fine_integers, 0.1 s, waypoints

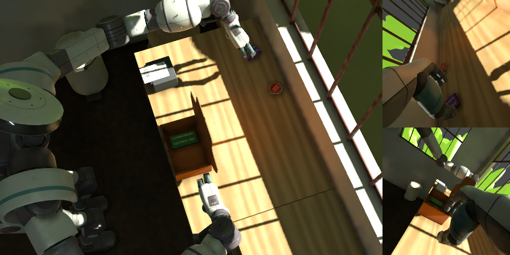R 590 -247 932, 1 33 -94, 5 94 33, 62, tips 21 17 153, 30 99 154, 6 100 155. L 931 350 875, 26 11 -96, -32 95 2, 73, tips 21 -11 153, 30 -105 154, 6 -105 154. Base. Camera 461 -679 2644, 8 38 -92, 96 -28 -3
58981,-24679,93163,842,30894,5314,6173,2148,1707,15323,2962,9866,15431,604,9973,15454,93126,34994,87489,-4628,28254,984,7308,2147,-1140,15331,2957,-10503,15435,569,-10475,15438,0,0,0

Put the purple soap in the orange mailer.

58952,-24682,93190,842,30885,5338,6173,2147,1793,15321,2967,9873,15429,599,9955,15452,98085,35554,86903,-5085,27920,1079,7317,2156,-1125,15330,2951,-10473,15412,574,-10544,15442,-52,-9,-1
